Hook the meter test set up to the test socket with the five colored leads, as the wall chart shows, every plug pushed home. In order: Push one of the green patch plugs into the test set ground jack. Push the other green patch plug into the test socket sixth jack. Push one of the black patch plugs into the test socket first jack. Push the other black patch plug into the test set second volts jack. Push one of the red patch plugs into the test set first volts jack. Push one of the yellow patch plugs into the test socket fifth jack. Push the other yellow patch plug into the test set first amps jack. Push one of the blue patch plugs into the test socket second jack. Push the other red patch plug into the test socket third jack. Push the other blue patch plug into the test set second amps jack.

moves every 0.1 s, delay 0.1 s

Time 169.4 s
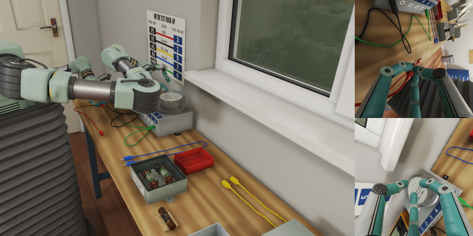C527 R487602529577557530447582479028t500478646i519511647m481511647e475583451 L409636562551559437548420464004t500505643i513497645m489496645e309618594

L481491554494473502500
L482493554494473501500
L483495553494474501500
L484496552494474500500
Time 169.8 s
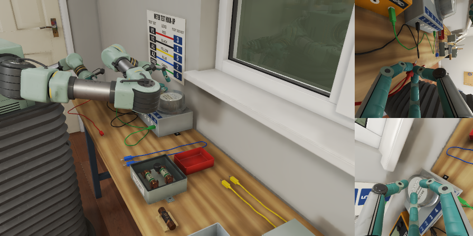C527 R487602529577557530447582479028t500478646i519511647m481511647e475583451 L404633578565557450557420483004t500505643i513496645m489496645e298619593

L485498552494474500500
L486499552493473500500
L488501551493473499500i476507485m521507487
L489502550493473499500
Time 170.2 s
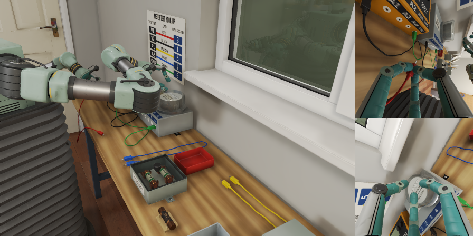C527 R487602529577557530447582479028t500478646i519511647m481511647e475583451 L400633592575554463559419501004t500505643i513496645m489496645e291619592

L491504549493473498500
L492506548494473498500e493512490
L494508546494473498500
L497512543494473498500t500494497
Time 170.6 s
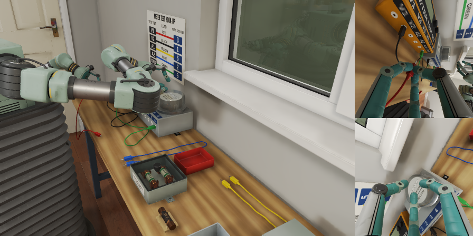C527 R487602530577557530447582479028t500478646i519511647m481511647e475583451 L398634608584551481555420523004t500505643i513496645m489496645e286621590

L500514541494473498500
L507520534494473499500i475506484
L513525528494474499500
L521527519495476500500
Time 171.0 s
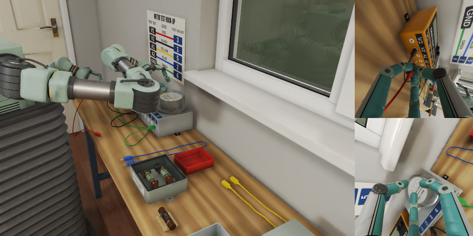C527 R487602530577557530447582479028t500478646i519511647m481511647e475583451 L398639622587549504543421544004t500506643i512496645m489496645e288627586

L524526511496480500500
L520518505497486501500
L512510501
hold
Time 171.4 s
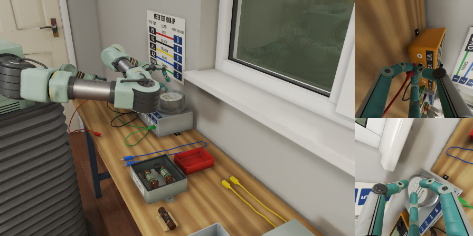C527 R487602530577557530447582479028t500478646i519511647m481511647e475583451 L404646626585550517534424555004t500505643i512496645m489496645e294632582

L501500499
hold
hold
hold
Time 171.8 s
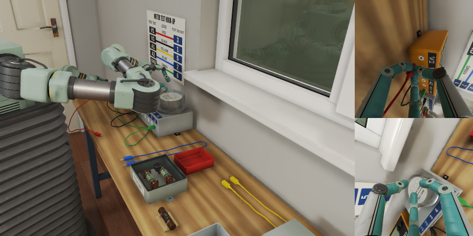C527 R487602529577557530447582479028t500478646i519511647m481511647e475583451 L405648627584551520532424556004t500505643i512496645m489496645e295633582

Li474506484m522506487
Lt501495497m522506486
L500499499
Li475506484
hold
L500498500
Li474506483
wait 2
L500498499503504495500i473507482m524507485
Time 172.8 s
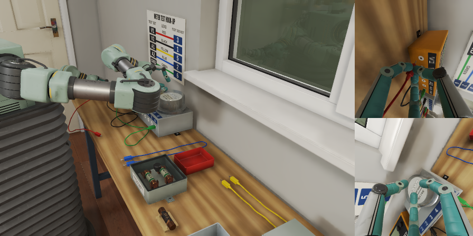C527 R487602529577557530447582479028t500478646i519511647m481511647e475583451 L406648627584551520532424556004t500505643i512496645m489496645e296633582

L501497500505508491500t501494497i472507481
L504497503505508490500t501494497m524507484
L508497505t501494497
L510497506t501495497
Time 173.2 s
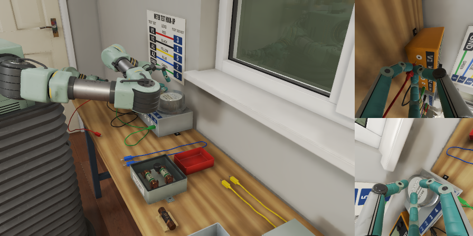C527 R487602529577557530447582479028t500478646i519511647m481511647e475583451 L407647627589543516530419551004t500505643i512496645m489496645e295634581

L511498505t501495497
L509499502t501495497
L507501500501500500500t501495497
L505500500t501495497
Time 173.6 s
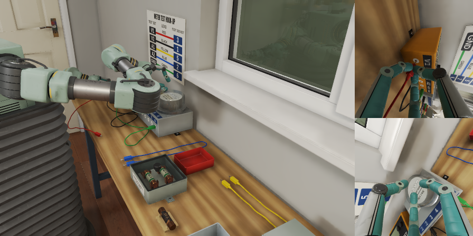C527 R487602529577557530447582479028t500478646i519511647m481511647e475583451 L410647629590542515529419550004t500506643i512496645m489496645e298634582

L504499502
Lt501495498
Lt501495498
Lt501495498
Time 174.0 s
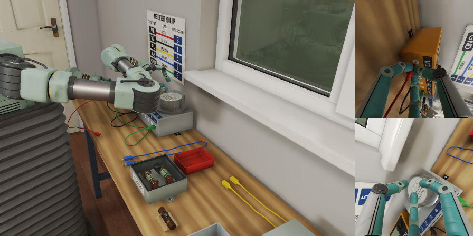C527 R487602529577557530447582479028t500478646i519511647m481511647e475583451 L411647629590542516529418550004t500505643i512496645m489496645e299634582

L501498500
hold
Lt501496498
L501498500t501496498
L502498502t501496498
L504498503t501496498
L506498504t501496498
